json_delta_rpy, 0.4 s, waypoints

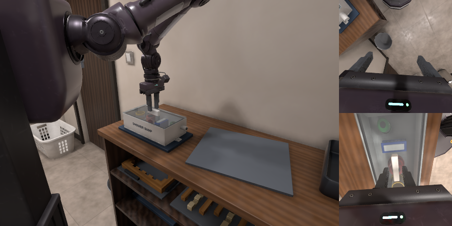R 345 -360 131, 0 0 -100, -66 75 0, 32. L 512 22 303, 0 0 -100, 0 100 0, 110. Base. Camera -477 -309 442, 91 -14 -38, -15 -99 0

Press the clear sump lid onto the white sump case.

{"right": {"position": {"x": -13.8, "y": -17.2, "z": 72.3}, "rotation": {"roll": 0.1, "pitch": -0.1, "yaw": 0.0}, "grip": 0.69}, "left": {"position": {"x": -0.6, "y": 1.0, "z": 0.4}, "rotation": {"roll": -0.1, "pitch": -0.1, "yaw": 0.0}}, "base": {"forward": 0.0, "left": 0.1, "turn_left": 0.0}}
